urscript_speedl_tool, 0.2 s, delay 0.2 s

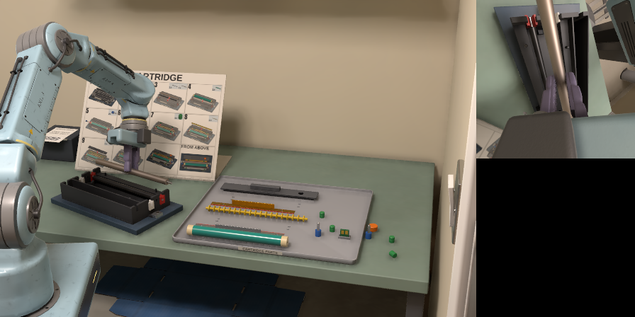R -274 643 1551, -2 86 -50, -50 -45 -74, 15. Base. Camera 1529, -1 37 93, 100 2 0

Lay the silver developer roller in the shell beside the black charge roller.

speedl(in_tool([-0.048, -0.020, 0.067, -0.04, 0.03, 0.01]), a=5)
rq_move(222)
set_base([0.000, 0.000, 0.00])
